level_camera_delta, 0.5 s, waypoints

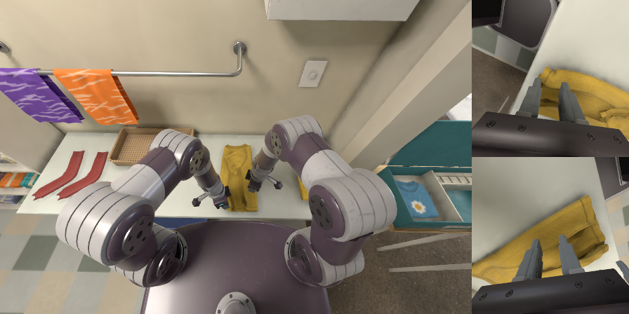R 78 800 353, -10 99 5, -34 1 -94, 30. L -47 809 280, 20 98 -1, -28 6 96, 31. Base. Head 0 57. Camera 879, 0 84 54, 100 0 0

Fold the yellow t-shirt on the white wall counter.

R511534417497462495503 L520524499505534520500 B500500500
